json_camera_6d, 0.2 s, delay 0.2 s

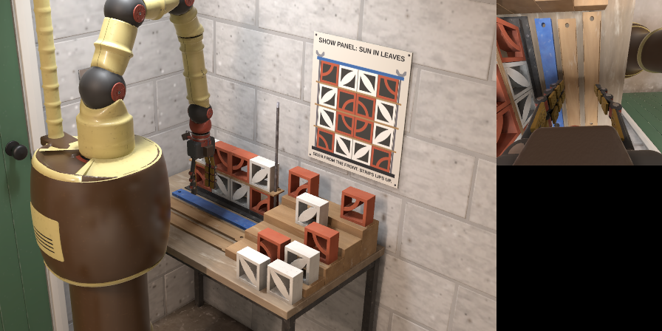R -163 71 2475, 0 91 41, -68 29 -67, 66. Base. Camera 1255, 1 -91 -41
{"arm": {"position": [-0.163, 0.071, 2.475], "rotation": [0.730, 0.280, -0.624, -0.684, 0.295, -0.667], "gripper": 0.066}, "base": [0.000, 0.000, 0.000]}

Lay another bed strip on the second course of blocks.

{"arm": {"position": [-0.212, 0.132, 2.487], "rotation": [0.730, 0.283, -0.622, -0.683, 0.297, -0.667], "gripper": 0.066}, "base": [0.000, 0.000, 0.000]}
